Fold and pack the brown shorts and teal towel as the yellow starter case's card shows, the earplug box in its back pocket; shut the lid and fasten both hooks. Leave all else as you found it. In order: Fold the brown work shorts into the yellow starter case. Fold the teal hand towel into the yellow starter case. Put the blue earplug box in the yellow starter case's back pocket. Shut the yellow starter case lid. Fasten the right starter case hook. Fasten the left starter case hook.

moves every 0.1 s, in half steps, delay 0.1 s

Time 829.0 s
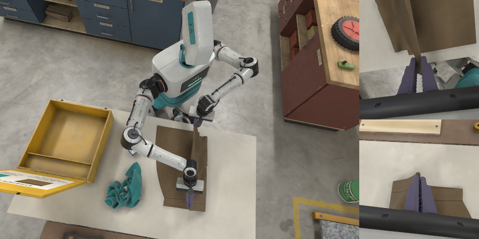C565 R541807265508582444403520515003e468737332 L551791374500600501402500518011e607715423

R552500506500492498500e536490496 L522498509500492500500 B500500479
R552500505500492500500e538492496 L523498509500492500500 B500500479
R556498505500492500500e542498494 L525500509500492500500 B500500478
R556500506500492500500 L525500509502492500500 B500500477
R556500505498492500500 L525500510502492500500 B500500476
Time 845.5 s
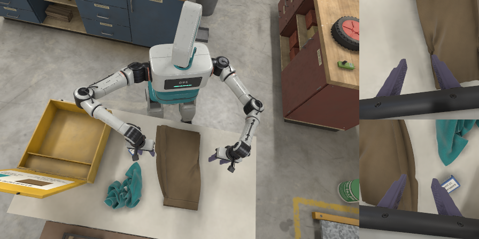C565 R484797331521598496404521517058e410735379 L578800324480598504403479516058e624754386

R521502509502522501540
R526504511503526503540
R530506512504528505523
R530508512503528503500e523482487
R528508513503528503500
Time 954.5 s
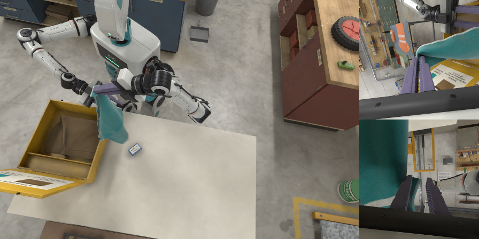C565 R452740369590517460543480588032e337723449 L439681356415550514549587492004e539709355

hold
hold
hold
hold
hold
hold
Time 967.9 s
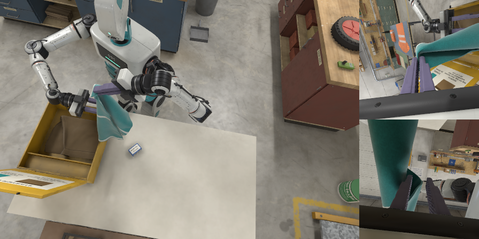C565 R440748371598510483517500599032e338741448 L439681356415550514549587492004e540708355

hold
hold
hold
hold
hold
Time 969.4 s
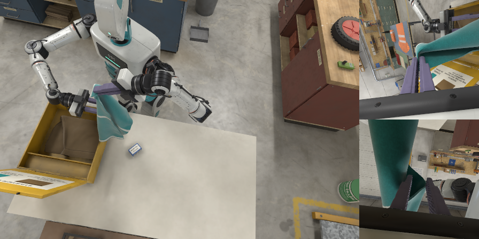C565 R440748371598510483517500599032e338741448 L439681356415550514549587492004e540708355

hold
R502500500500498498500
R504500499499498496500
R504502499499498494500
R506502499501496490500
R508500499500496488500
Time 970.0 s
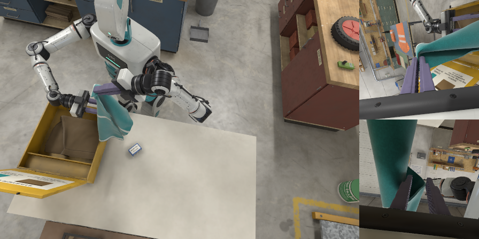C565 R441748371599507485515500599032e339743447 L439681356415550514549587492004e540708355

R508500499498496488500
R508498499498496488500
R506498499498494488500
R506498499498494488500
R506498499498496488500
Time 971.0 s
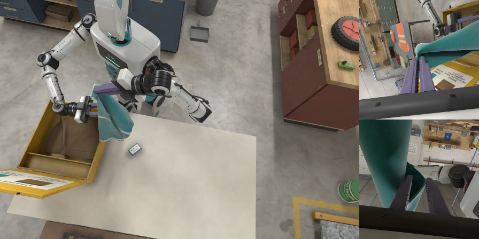C565 R444747370599485494506500600032e346757443 L439681356415550514549587492004e540708355

R500490500
R500486498
R500484500
R500482500
R500482500
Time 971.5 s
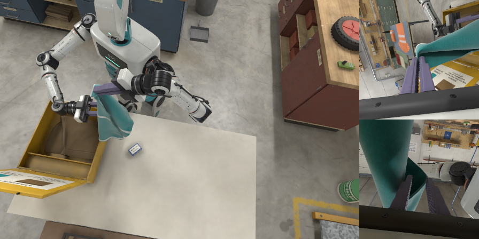C565 R444744370599485494506500600032e346756443 L439681356415550514549587492004e540708355

R500486500
R500490500501500504500
R500492498501500508500
R500494498502500512500
R498494498502500514500
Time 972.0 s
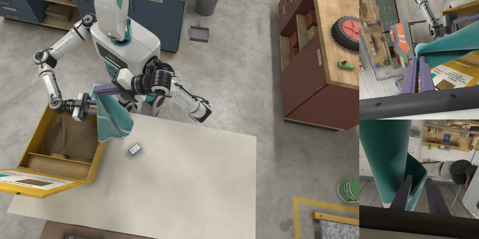C565 R444741370599489494506500600032e345752442 L439681356415550514549587492004e540708355

R498496500500500514500
R498496500500500512500
R496496501502500512500e494462497
R496498501502500512500
R498498500499500510500
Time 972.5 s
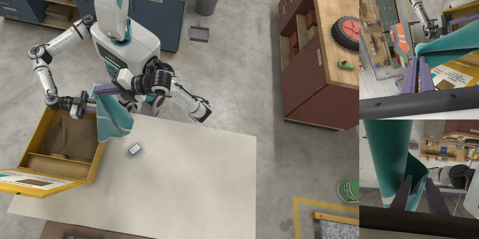C565 R443739370600501494506500600032e343743441 L439681356415550514549587492004e540708355

R498498500501500508500
R498498500501500506500
hold
R500500500
hold
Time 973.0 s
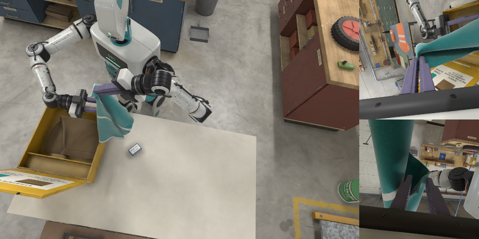C565 R443739370600507494506500600032e343738441 L439681356415550514549587492004e540708355

hold
hold
hold
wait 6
R500500500500500502500
R498500500501498504500
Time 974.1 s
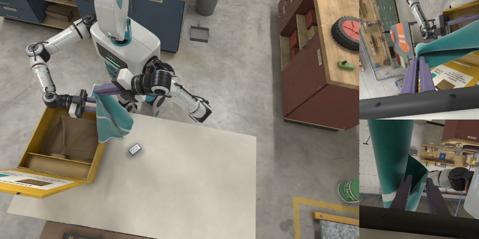C565 R443739370600507494506500600032e343738441 L439681356415550514549587492004e540708355

R498500500501498508500
R498500500499498510500
R498498500499498510500
R496498501502498512500
R496498501500498512500
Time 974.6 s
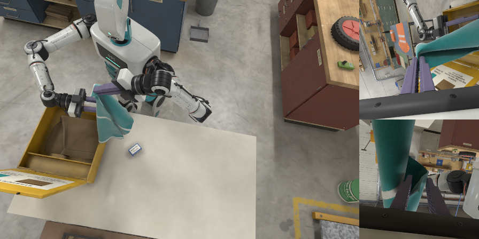C565 R442739370599515496504500600032e343734440 L439681356415550514549587492004e540708355

R498500500499498510500
R500500502501498508500
hold
R500500500500500502500
hold
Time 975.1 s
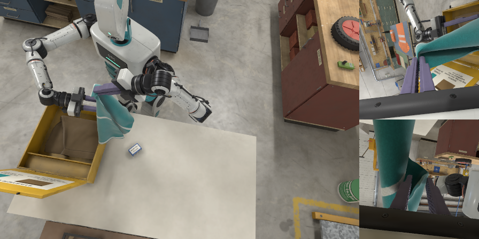C565 R442739370598522498502500600032e344729440 L439681356415550514549587492004e540708355

hold
hold
hold
hold
R500500500500500500468
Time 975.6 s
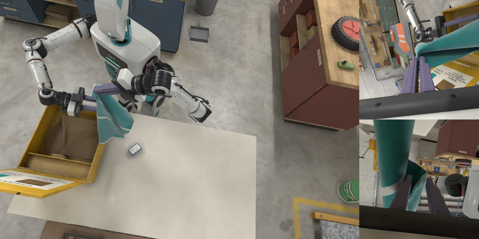C565 R442739370597522498502500600032e344729440 L439681356415550514549587492004e540708355

hold
hold
hold
hold
hold
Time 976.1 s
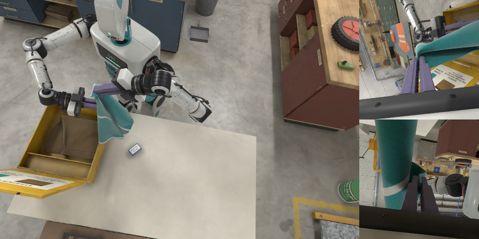C565 R442739370597522498502500600004e344729440 L439681356415550514549587492004e540708355

hold
hold
hold
hold
hold
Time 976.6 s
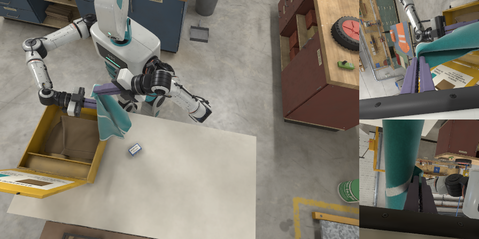C565 R442739370597522498502500600003e344729440 L439681356415550514549587492004e540708355

hold
hold
hold
hold
hold
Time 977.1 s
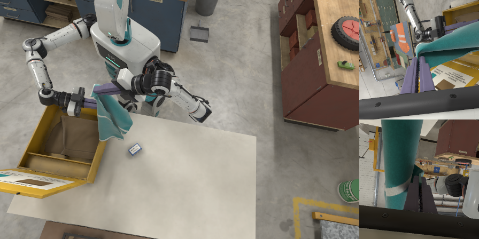C565 R442739370597522498502500600003e344729440 L439681356415550514549587492004e540708355

hold
hold
hold
hold
hold
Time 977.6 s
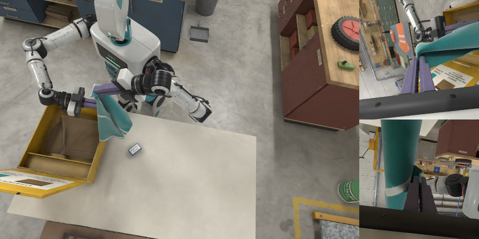C565 R442739370597522498502500600003e344729440 L439681356415550514549587492004e540708355

hold
hold
hold
hold
hold
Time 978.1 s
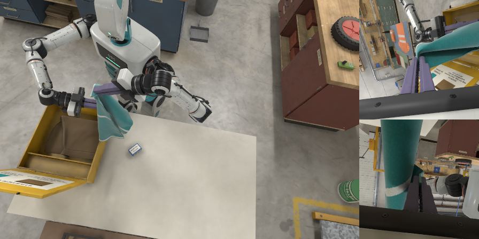C565 R442739370597522498502500600003e344729440 L439681356415550514549587492004e540708355

hold
hold
hold
hold
hold
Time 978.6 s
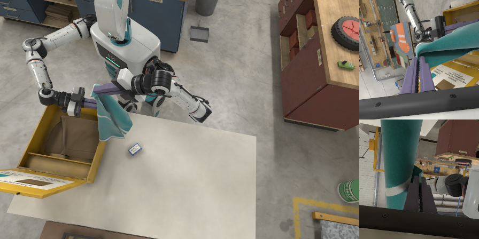C565 R442739370597522498502500600003e344729440 L439681356415550514549587492004e540708355

hold
hold
hold
hold
hold
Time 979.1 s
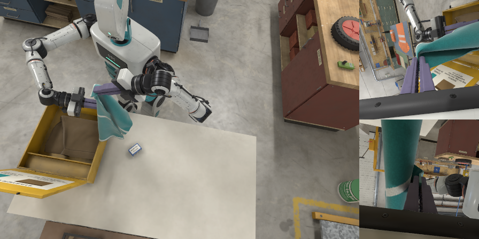C565 R442739370597522498502500600003e344729440 L439681356415550514549587492004e540708355

hold
hold
hold
hold
hold
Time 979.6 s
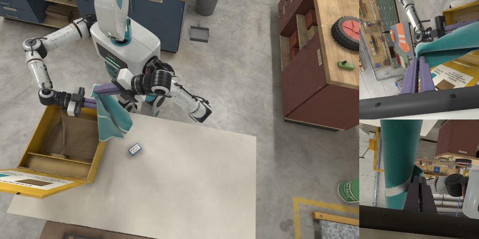C565 R442739370597522498502500600003e344729440 L439681356415550514549587492004e540708355

hold
hold
hold
hold
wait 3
R496496501498500502500 L500496500500498500500
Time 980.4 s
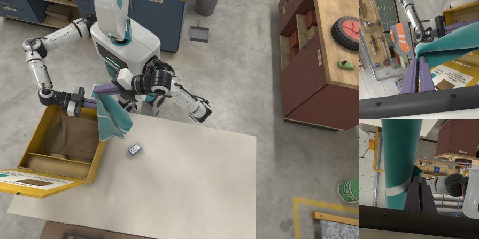C565 R442739370597522498502500600003e344729440 L439681356415550514549587492004e540708355

R494490501499502504500 L500494500500494500500
R490486501497504505500 L498490498500490500500
R488482502495504507500 L498488498500486500500
R484478500495506509500 L497486496500484500500
R482476498495506511500 L497484496498482500500
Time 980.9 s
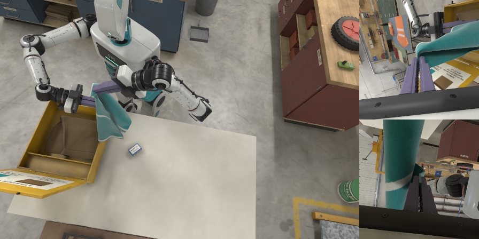C565 R439735370596527494505503600003e342725442 L439678356414550506550587497004e540707355

R480474501495506511500 L497484496500480500500
R478474501495506509500 L497484496500480500500
R478474501493508509500 L495486497500480500500
R476474499493508509500 L495488497500480500500
R476476499495506511500 L496488499500480500500
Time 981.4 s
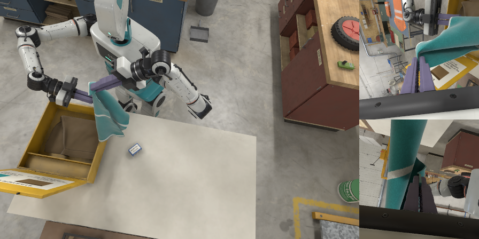C565 R433728370592535486512509599003e340717447 L438674355414550490550586506005e539702357

R476476501495506511500 L496490499500480500500
R474476502493506511500 L495490497500482500500
R474476502491506511500 L495492497500482500500
R472476500491506511500e499466522 L496492499500480500500e497480510
R472476502492504513500 L496494499500480502500e498478512
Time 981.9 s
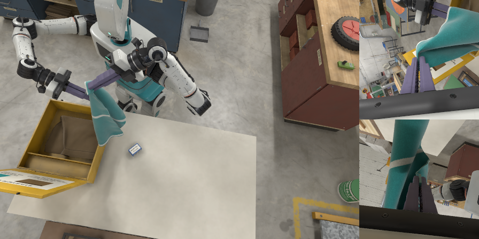C565 R426721370587544478516516597003e339709452 L437672354418550474548586515005e537698358

R470476502492504515500 L494492499500480502500
R468476500492504515500 L494494497500480500500
R466478501492504513500 L492494499500480500500
R466478503490504514500 L492494499500480500500
R466476503490504515500 L492494499500480500500
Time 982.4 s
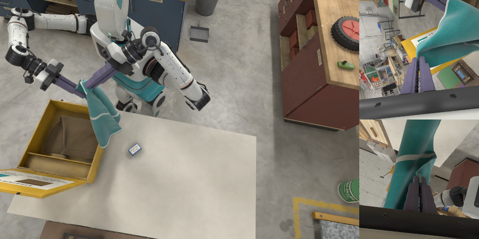C565 R417715371580553471517526595003e339701458 L435670353424550458544587524005e534691361

R464476501492504513500 L492494499500480500500
R464478501492504513500 L492496499500480500500
R464478503490504514500 L492496499502480500500
R464478503490504515500 L492496501500482500500
R464476501492504515500 L490498501500482500500
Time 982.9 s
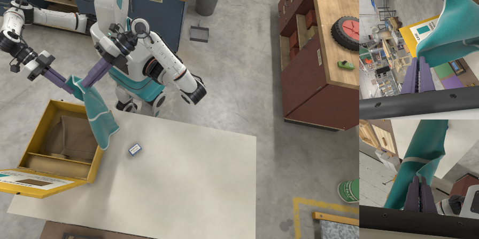C565 R407708371571560463516537591003e339696463 L432669353433551445539586532005e529684363

R464478501492504515500 L490498501500480502500
R464478501492504513500 L490498501500480502500e483470521
R464478501490506514500 L490498501500482500500
R464478501490506515500 L490498501500482500500
R466480501492508515500 L490502501500482500500
